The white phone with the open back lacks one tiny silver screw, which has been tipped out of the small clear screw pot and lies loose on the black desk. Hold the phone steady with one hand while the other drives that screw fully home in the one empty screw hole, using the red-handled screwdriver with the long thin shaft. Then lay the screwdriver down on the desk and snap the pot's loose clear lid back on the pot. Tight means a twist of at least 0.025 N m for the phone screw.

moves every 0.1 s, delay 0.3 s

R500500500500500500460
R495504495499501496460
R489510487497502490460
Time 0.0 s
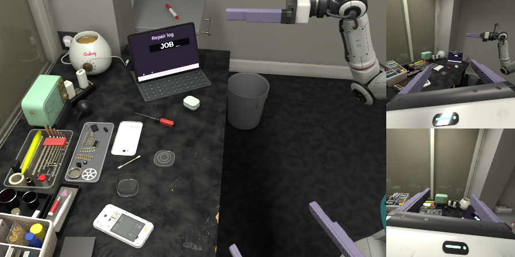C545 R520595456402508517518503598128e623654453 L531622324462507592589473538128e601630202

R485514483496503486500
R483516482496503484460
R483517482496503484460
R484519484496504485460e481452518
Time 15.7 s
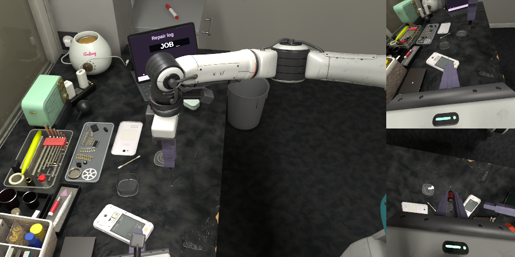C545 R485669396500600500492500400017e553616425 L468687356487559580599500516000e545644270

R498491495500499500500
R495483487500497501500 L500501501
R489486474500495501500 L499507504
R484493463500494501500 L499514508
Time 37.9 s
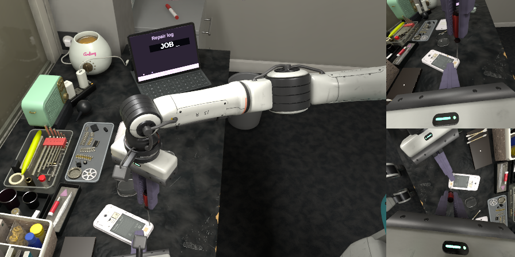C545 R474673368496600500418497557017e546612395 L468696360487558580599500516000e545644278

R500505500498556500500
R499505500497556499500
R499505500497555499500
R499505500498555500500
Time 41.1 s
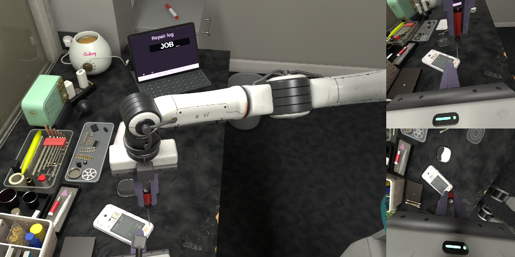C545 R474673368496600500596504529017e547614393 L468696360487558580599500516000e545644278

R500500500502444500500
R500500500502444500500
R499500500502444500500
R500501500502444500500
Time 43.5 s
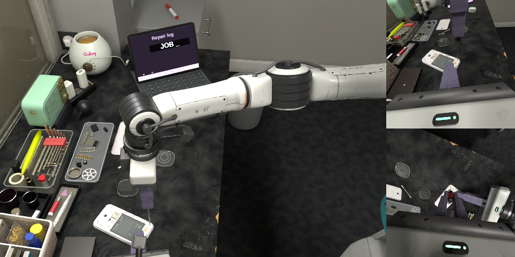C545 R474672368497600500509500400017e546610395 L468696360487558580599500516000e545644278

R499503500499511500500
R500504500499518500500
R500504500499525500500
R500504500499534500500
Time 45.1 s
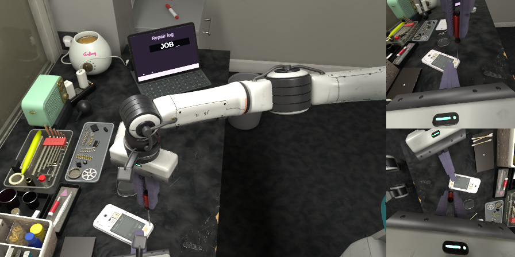C545 R474673368497600500412497548017e546612394 L468696360486558580599500516000e545644278

R499505500498555499500e501506495
R499505500498555500500
R499505501498555500500
R499505501498555500500
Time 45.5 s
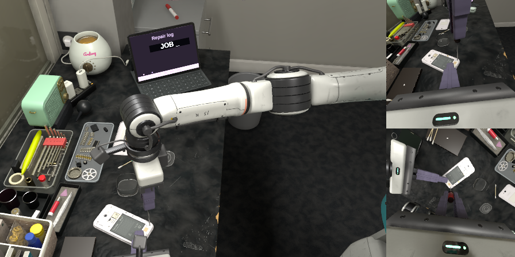C545 R474674368497600499478500598017e546613394 L468696360486558580599500516000e545644278

R499505501498555500500
R499505501498555499500
R499505501498556499500
R500505500499556500500
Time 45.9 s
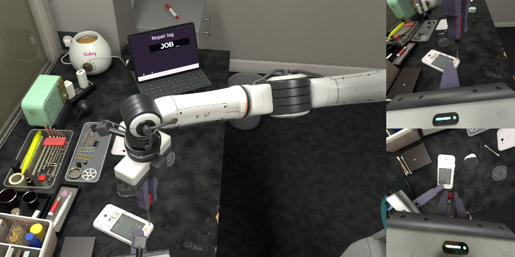C545 R474674368496600499558503581017e546614393 L468696360486558580599500516000e545644278

R500505500499555500500
R500505501498555499500
R499505501497555499500
R500505501498555499500e502506496
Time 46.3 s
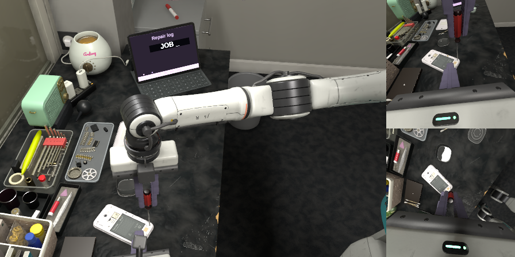C545 R474674368496600500599504510017e547615393 L468696360486558580599500516000e545644278

R500505501498552499500
R500505501499532500500
R500505501500511500500
hold
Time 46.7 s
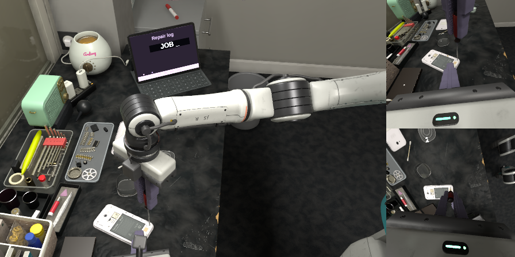C545 R474674368496600499574502432017e547616392 L468696360487558580599500516000e545644278

hold
R500501500
R500497500500499499500
R500496500500494500500
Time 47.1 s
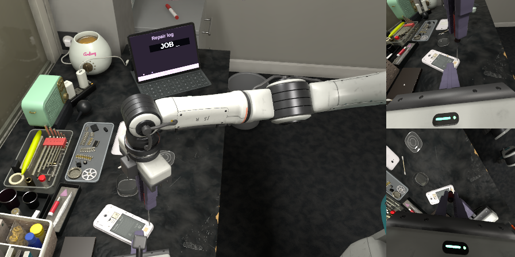C545 R474674368496600499560502420017e547617392 L468696360486558580599500516000e545644278

R500497499501486500500
R499501500501468500500
R499500500501452500500
R500500500502446500500
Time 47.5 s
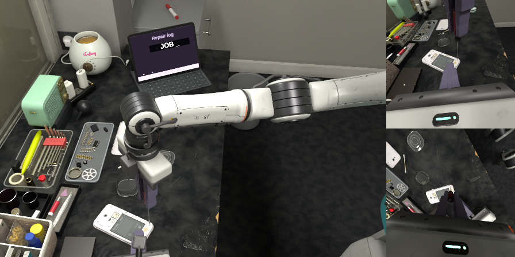C545 R474672368496600499565502424017e547616392 L468696360486558580599500516000e545644278

R499500500502444501500
R499500500502444501500
R499500500502444500500
R500500500502444500500
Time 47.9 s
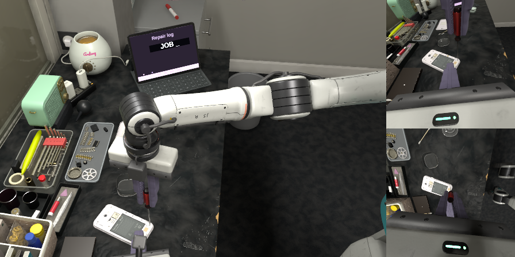C545 R474672368497600499599503486017e547615392 L468696360486558580599500516000e545644278

R500501499502444501500
R500501500502444501500
R500500500502444500500e499500498
R499500500502444500500
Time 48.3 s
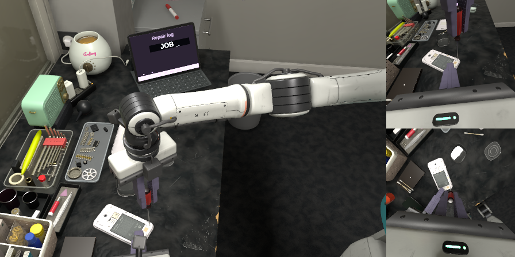C545 R474672368496600500575503566017e546613393 L468696360486558580599500516000e545644278

R500501500502444500500
R500500500502444500500
R500500500502444500500
R500500500502444500500
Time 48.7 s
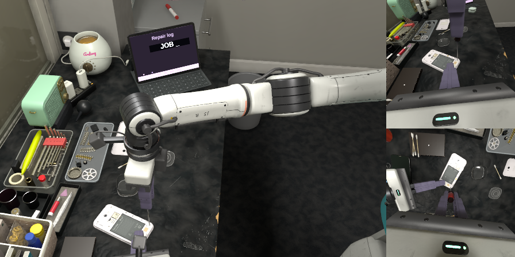C545 R474673368496600499498501600017e546614393 L468696360486558580599500516000e545644278

R500500500502444500500
R500501501502444500500
R499501501501444500500
R499500500501444500500
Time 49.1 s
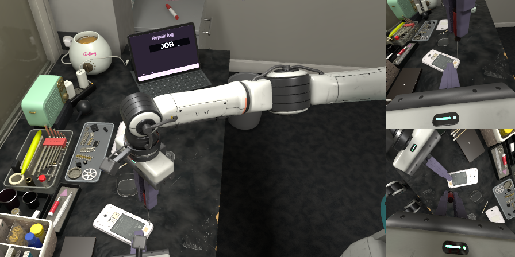C545 R474672368497600500423498563017e546612394 L468696360486558580599500516000e545644278

R500500500502444500500
R500500500502444501500
R500500500502444501500
R500500500502444500500
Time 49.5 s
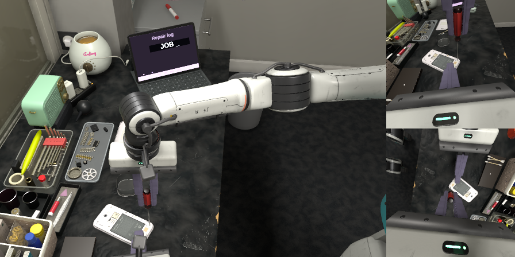C545 R474672368497600499402497482017e546611395 L468696360486558580599500516000e545644278

R500500501502444500500e499501497
R500501500502444500500
R500501500502448500500
R499500500502468500500
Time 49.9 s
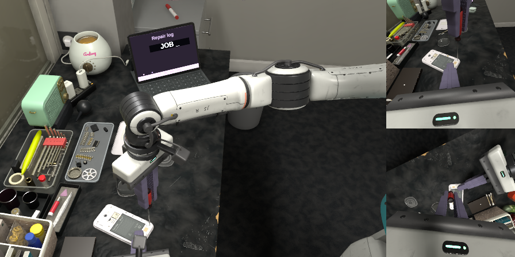C545 R474672368497600499450497414017e546610396 L468696360486558580599500516000e545644278

R499500500501489500500
hold
hold
R500502500500505500500
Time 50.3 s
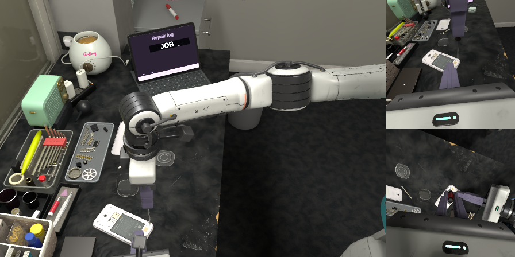C545 R474672368497600499508500400017e546610395 L468696360486558580599500516000e545644278

R500504500499511500500
R500505500499518500500
R500505500499525500500
R500505500499534500500
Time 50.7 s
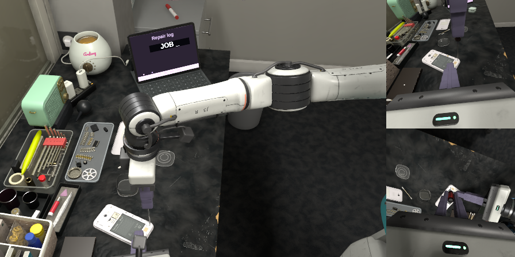C545 R474673368497600500503500400017e546610395 L468696360486558580599500516000e545644278

R500506500498542500500
R500507500498547499500
R500507500498549499500
R500507500498550499500
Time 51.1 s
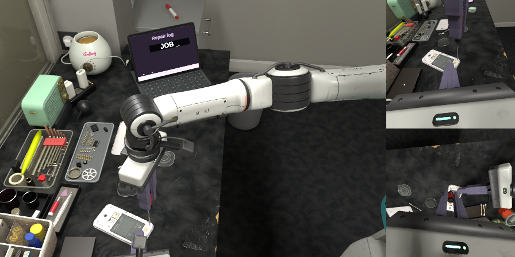C545 R474674368496600500460498408017e546611395 L468696360486558580599500516000e545644278

R501507501498551499500
R500507501498551499500
R500507500498551499500
R500507500498551499500e502508498
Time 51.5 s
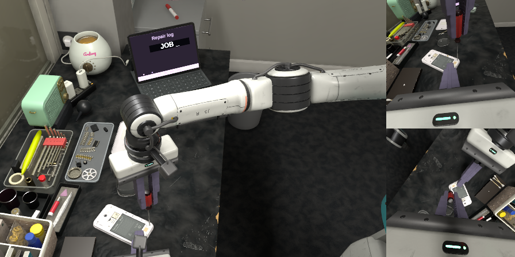C545 R474674368496600499408496460017e546612395 L468696360486558580599500516000e545644278

R500507500498551500500
R500507500498551500500
R500507501497551499500
R500507501497551499500
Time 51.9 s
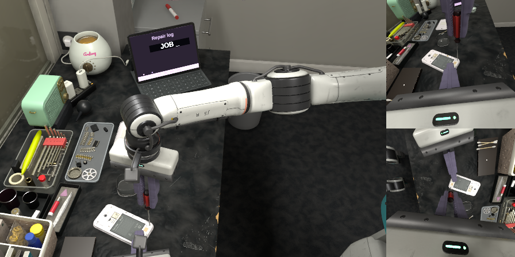C545 R474674368496600500407497535017e546613394 L468696360486558580599500516000e545644278

R500507501498548499500
R500507500499530499500
hold
R500507501500502499500
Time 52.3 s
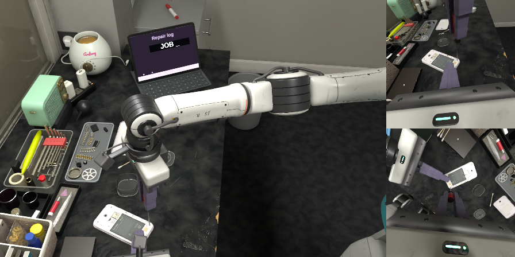C545 R474674368496600499457499590017e546614395 L468696360486558580599500516000e545644278

hold
hold
R500507501499522499500
R501507501498544499500
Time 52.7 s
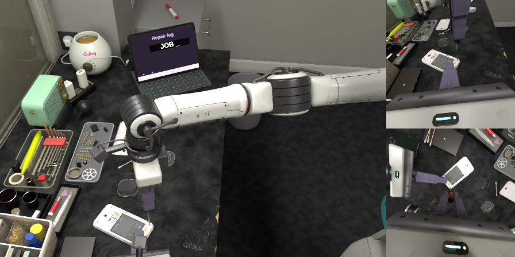C545 R474674368496600499474500597017e546614394 L468696360486558580599500516000e545644278

R501507501498551499500
R500507501498552499500
R500507501498553499500
R500507501498553499500e501507496
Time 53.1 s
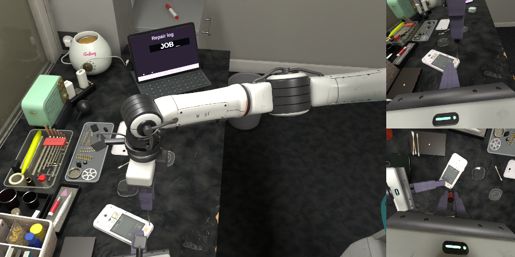C545 R474674368496600499516502599017e546614394 L468696360486558580599500516000e545644278

R500507501498552499500
R501507501498552499500
R501507501498552499500
R501507501498552498500
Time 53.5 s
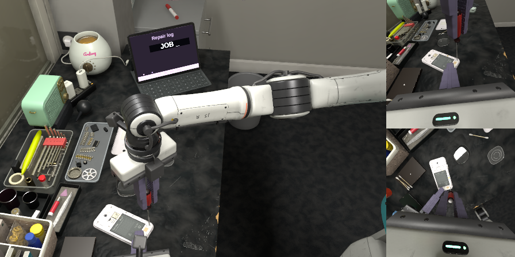C545 R474674368496600499582504557017e547615393 L468696360486558580599500516000e545644278

R501507501498552498500
R501507501498553499500
R501507501498553499500
R500507501498549499500
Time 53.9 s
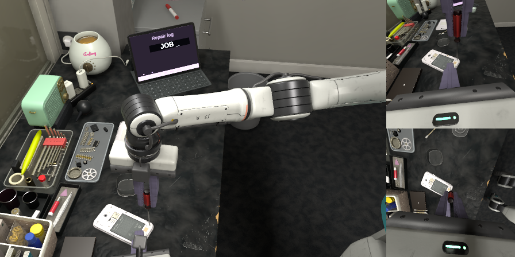C545 R474674368496600499598504481017e547616393 L468696360486558580599500516000e545644278

R500507501499530499500
hold
R501507501500502499500
hold
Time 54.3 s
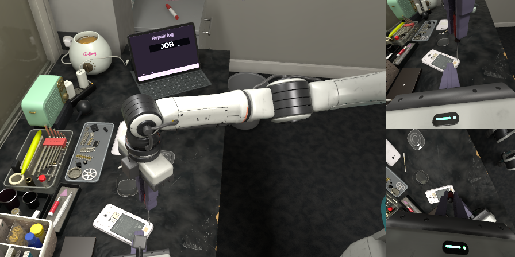C545 R474674368496600499561502421017e547617392 L468696360486558580599500516000e545644278

hold
R500501501
R500497500500499499500
R499496500500494499500
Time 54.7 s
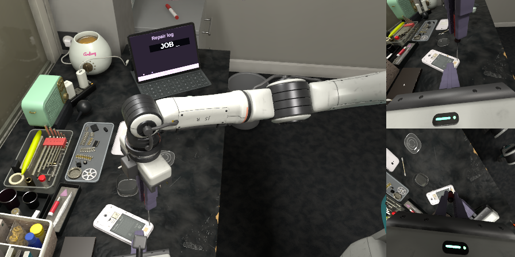C545 R474674368496600500558502418017e547617392 L468696360486558580599500516000e545644278

R499498500501487500500
R500500500501471500500
R500500500501456500500
R499500500502451501500
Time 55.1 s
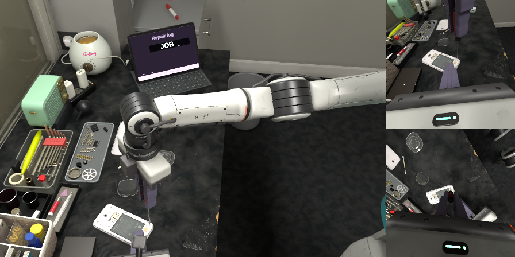C545 R474672368497600499563501422017e547615391 L468696360486558580599500516000e545644278

R499500500502450501500e500502501
R499500500502450500500
R500501500502450500500
R500500499502450500500
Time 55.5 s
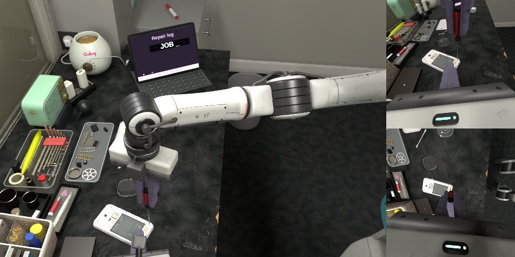C545 R474672368496600500597504477017e547615392 L468696360486558580599500516000e545644278

R500500500501450500500
R499500500501449500500
R499501500502449501500
R500500499502450501500
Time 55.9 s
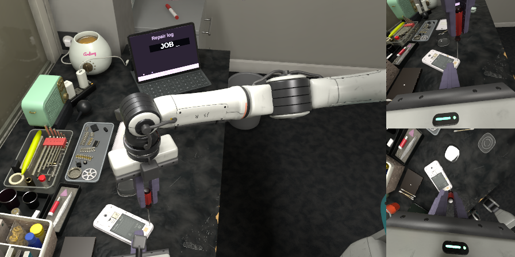C545 R474672368497600500586503551017e546614392 L468696360487558580599500516000e545644278

R500501500502453500500
R500500500501471500500
R500500500
hold
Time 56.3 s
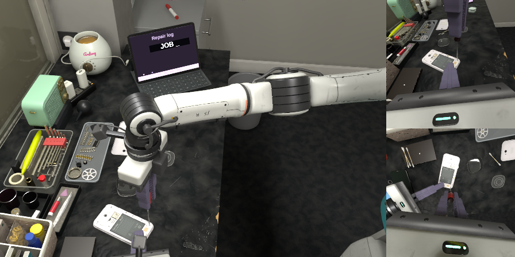C545 R474672368496600500526501597017e546614394 L468696360486558580599500516000e545644278

R499501500500500499500
hold
hold
R500500500500488501500
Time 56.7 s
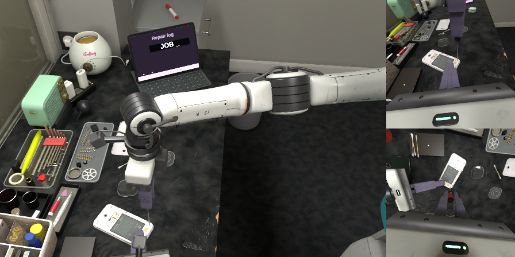C545 R474673368496600499509501600017e546613395 L468696360486558580599500516000e545644278

R500500500501474501500
R500501500501461500500
R500500500502450500500
R500500500502445500500e500500499
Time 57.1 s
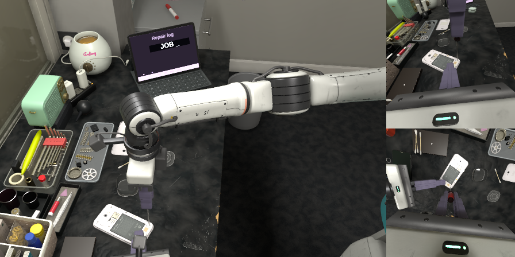C545 R474672368496600499496500600017e546613394 L468696360486558580599500516000e545644278

R500500501502444500500
R500501500502444500500
R500500500502445500500
R500501500502455500500
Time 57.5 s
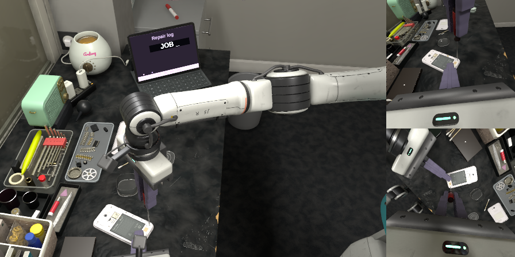C545 R474672368496600499428498569017e546613395 L468696360486558580599500516000e545644278

R500502501501468500500
R500502500500482500500
R500502500
R500503500
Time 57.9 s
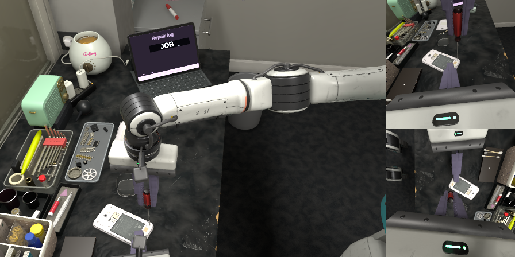C545 R474673368496600500400496502017e546612395 L468696360486558580599500516000e545644278

hold
R500502500
R500503500
hold
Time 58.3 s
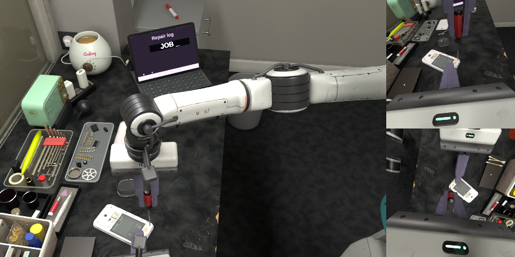C545 R474674368496600499400496491017e546612396 L468696360486558580599500516000e545644278

hold
R500504501
R500505501500501500500
R500506501500510499500
R499507501500521499500
R500507501499537499500
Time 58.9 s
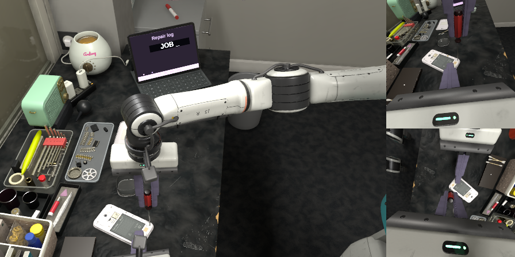C545 R474674368496600499400496492017e546613396 L468696360486558580599500516000e545644278

R500507501498551500500
R500507501498556499500
R500507500498553499500e501507495
R500507500499534499500
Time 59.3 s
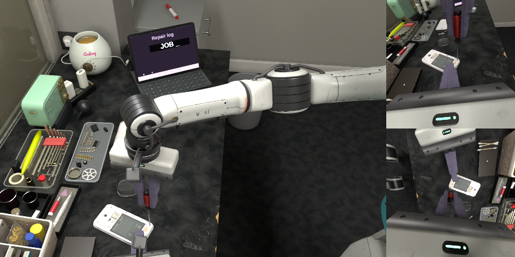C545 R474674368496600499406497533017e546612395 L468696360486558580599500516000e545644278

hold
hold
hold
R500502500
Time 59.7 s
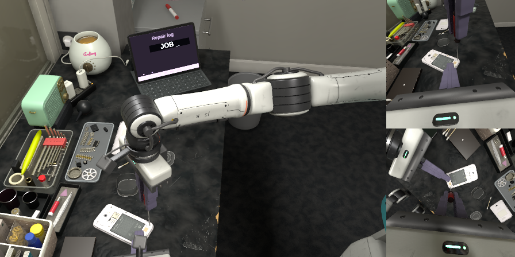C545 R474674368496600500442498581017e546614394 L468696360486558580599500516000e545643278

R499496500
R499492500500501500500
R500489499
R500494500
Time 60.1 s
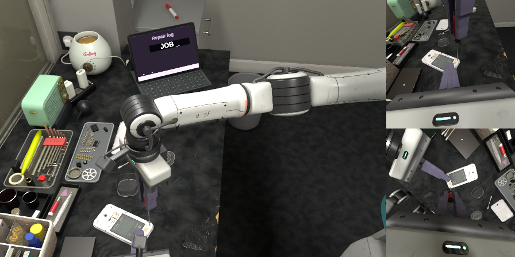C545 R474673368497600500442498582017e546614394 L468696360487558580599500516000e545644278

hold
hold
R500500500
hold
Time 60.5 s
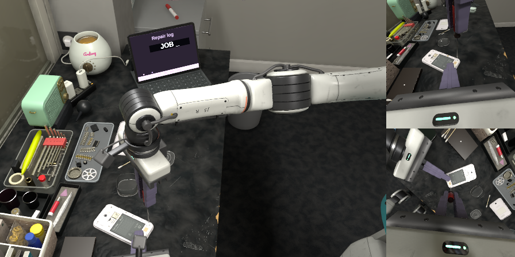C545 R474670368496600500443498582017e546612394 L468696360486558580599500516000e545644278

R499502500500500499500
R499505500500500498500
R498505499
R498504500500500499500
R499504500
R499504500
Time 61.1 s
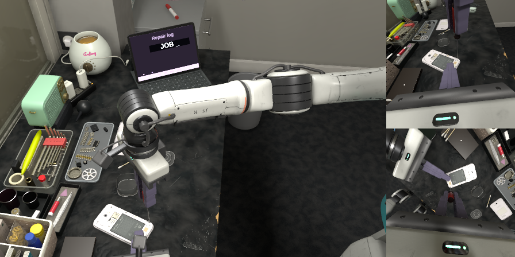C545 R474671368498600499443499582017e546611392 L468696360486558580599500516000e545644278

R499504500
R499503500500502500500
R500503500500511500500
R500502500500523500500
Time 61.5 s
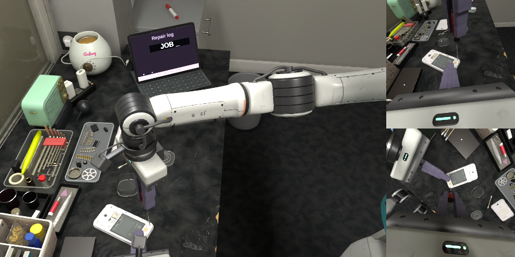C545 R473673368499600499443500582017e546609388 L468696360486558580599500516000e545644278

R500504500500532500500
R500506500500538500500
R500506501499543500500
R500507501499545499500
